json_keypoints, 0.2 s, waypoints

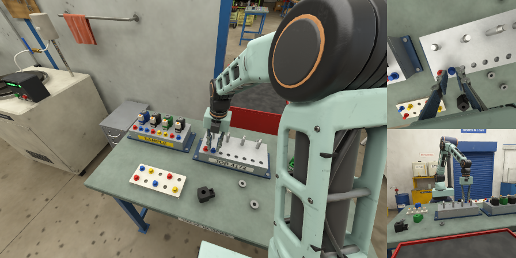R 453 201 108, 0 0 -100, 0 -100 0, 25. Base. Head 17 44. Camera -1 159 640, 69 21 -69, 29 -96 0
{"arm": {"points": [452.8, 201.4, 228.4, 452.7, 223.5, 108.3, 452.6, 178.9, 108.4]}, "base": [0.0, 0.0, 0.000], "head": [0.292, 0.763]}

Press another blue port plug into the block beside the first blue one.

{"arm": {"points": [452.6, 201.2, 248.4, 452.6, 223.5, 128.4, 452.7, 178.9, 128.4]}, "base": [0.2, 0.0, 0.001]}
